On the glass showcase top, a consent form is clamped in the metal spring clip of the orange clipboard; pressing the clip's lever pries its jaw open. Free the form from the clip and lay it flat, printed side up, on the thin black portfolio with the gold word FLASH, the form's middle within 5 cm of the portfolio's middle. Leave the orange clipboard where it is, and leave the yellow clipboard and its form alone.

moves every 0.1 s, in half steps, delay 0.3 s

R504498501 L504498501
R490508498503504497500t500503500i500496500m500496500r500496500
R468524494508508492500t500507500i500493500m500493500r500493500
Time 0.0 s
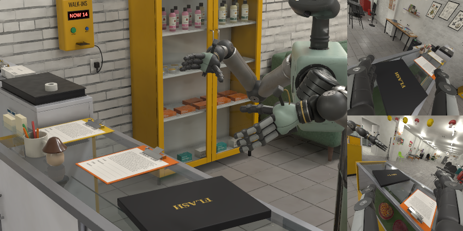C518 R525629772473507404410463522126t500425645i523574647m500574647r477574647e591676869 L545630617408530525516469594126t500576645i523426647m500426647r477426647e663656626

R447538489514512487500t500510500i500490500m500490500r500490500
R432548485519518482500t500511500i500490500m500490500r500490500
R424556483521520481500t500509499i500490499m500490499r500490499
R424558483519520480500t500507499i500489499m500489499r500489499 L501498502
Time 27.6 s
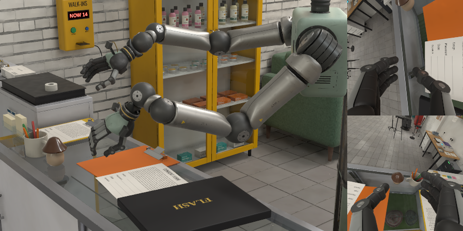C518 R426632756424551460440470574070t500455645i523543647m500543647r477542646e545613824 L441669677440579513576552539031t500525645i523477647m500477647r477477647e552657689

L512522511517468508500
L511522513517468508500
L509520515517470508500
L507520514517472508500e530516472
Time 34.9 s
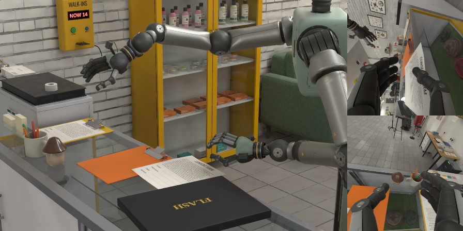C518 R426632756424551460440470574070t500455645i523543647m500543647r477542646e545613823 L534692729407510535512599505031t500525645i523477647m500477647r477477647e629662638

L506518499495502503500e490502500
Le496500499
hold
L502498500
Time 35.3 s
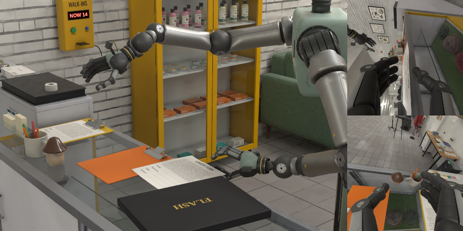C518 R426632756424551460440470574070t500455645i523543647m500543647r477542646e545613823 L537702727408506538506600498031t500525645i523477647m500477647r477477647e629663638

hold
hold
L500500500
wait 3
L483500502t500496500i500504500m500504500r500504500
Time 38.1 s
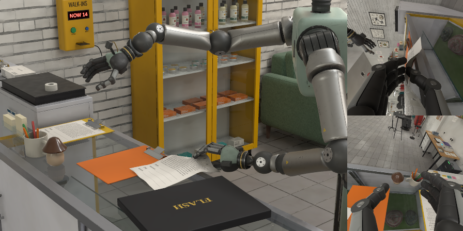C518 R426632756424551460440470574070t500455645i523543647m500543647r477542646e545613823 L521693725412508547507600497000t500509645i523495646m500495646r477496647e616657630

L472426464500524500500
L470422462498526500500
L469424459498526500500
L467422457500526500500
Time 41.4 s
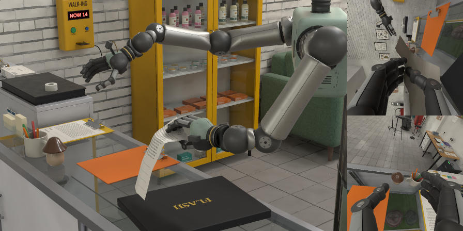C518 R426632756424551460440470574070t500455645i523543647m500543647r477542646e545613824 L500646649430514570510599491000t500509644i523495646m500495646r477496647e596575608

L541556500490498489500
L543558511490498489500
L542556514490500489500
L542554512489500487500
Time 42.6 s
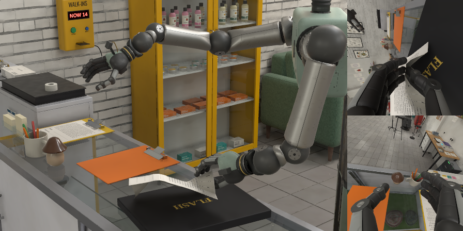C518 R426632756424551460440470574070t500455645i523543647m500543647r477542646e545613824 L522677643432543560532590472000t500509644i523495647m500495647r477496647e595574608

L529528509492500492500
L521520507495500495500
L513510505497500497500
hold
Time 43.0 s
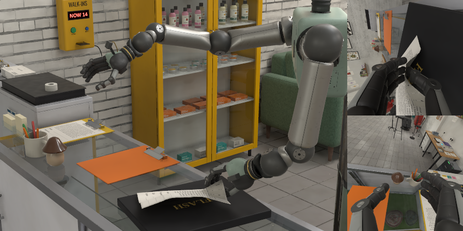C518 R426632756424551460440470574070t500455645i523543647m500543647r477542646e545613824 L530686645436552557539585465000t500509644i523495647m500495647r477496647e593573609

hold
L502496500
hold
hold
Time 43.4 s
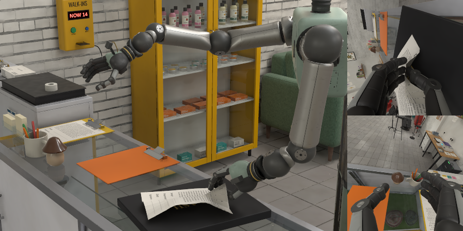C518 R426632756424551460440470574070t500455645i523543647m500543647r477542646e545613824 L532688645437554556541584464000t500509644i523495647m500495647r477496647e593574609

hold
L502496500
hold
hold
hold
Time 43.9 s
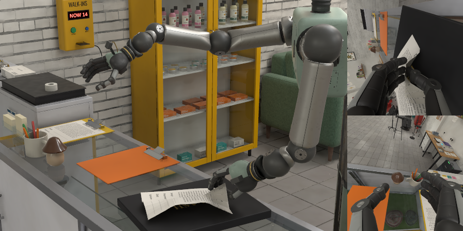C518 R426632756424551460440470574070t500455645i523543647m500543647r477542646e545613824 L531688645437554556541584464000t500509644i523495647m500495647r477496647e593573609

L501496502t500495498i500503499m500502499r500503499
L503492503t500501500i500501500m500501500r500501500
L505490503i500499500m500499500r500499500
L508490502m500499500
L512492503t500500499i500499500m500498500r500499500
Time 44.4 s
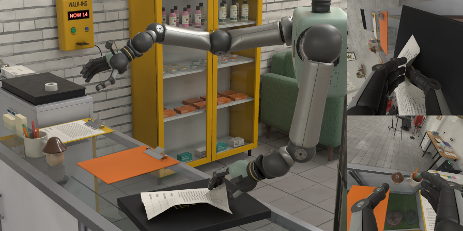C518 R426632756424551460440470574070t500455645i523543647m500543647r477542646e545613824 L531687645437554556541584464000t500509645i523495647m500495647r477496647e593573609

L519492507t500501500i500498500r500498500
L529492509t500505500i500495500m500495500r500495500
L537492509t500509500i500491500m500490500r500489500
L544486513t500512500i500489500m500488500r500487500
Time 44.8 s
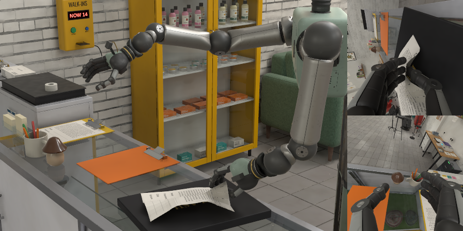C518 R426632756424551460440470574070t500455645i523543647m500543647r477542646e545613824 L532686645437555556541584464000t500511645i523493647m500494647r477495647e593571609

L552478515t500513500i500488500m500487500r500486500
L558466516t500513501i500487500m500487500r500487500
L560454517t500513500i500487500m500487500r500487500
L556444516t500513500i500487500m500488500r500488500
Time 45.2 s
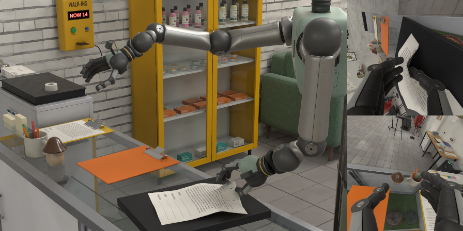C518 R426632756424551460440470574070t500455645i523543647m500543647r477542646e545613824 L539684647437554555541584464014t500518645i523486647m500486647r477486647e593569610

L548440514t500513500i500488500m500488500r500488500
L536444511t500513500i500488500m500488500r500488500e489456526
L525458508502502500500t500513500i500488500m500488500r500488500
L514476503t500513500i500488500m500488500r500488500
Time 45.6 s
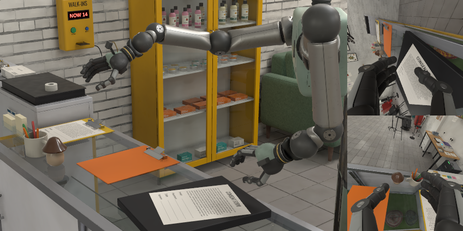C518 R426632756424551460440470574070t500455645i523543647m500543647r477542646e545613824 L551675650437555555541584464043t500532645i523471647m500471647r477471647e592560614

Lm500491499r500491499
Lt500505499
L503498503t500501499
Li500498500m500499500
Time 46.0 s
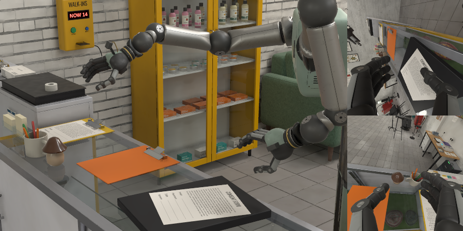C518 R426632756424551460440470574070t500455645i523543647m500543647r477542646e545613824 L557665651437554556541584464070t500546645i523458647m500458647r477458647e590552618

hold
hold
hold
hold
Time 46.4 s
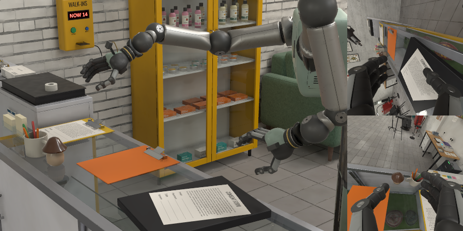C518 R426632756424551460440470574070t500455645i523543647m500543647r477542646e545613824 L557665651437554556540584464080t500550645i523453647m500452646r477452646e591552618

hold
hold
hold
hold
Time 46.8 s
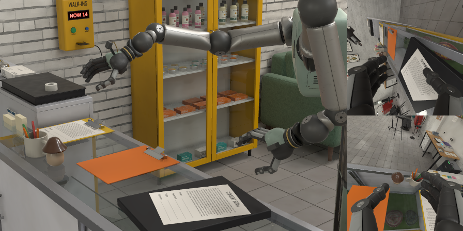C518 R426632756424551460440470574070t500455645i523543647m500543647r477542646e545613824 L557665651437554556540584464080t500550645i523452647m500452646r477452646e591552618

hold
hold
hold
hold
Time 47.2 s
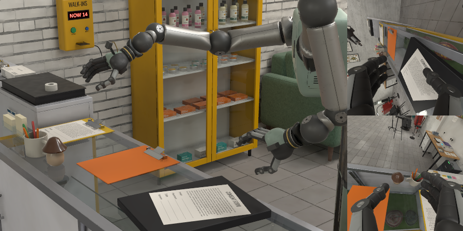C518 R426632756424551460440470574070t500455645i523543647m500543647r477542646e545613824 L557665651437554556540584464080t500550645i523452647m500452646r477452646e591552618

done
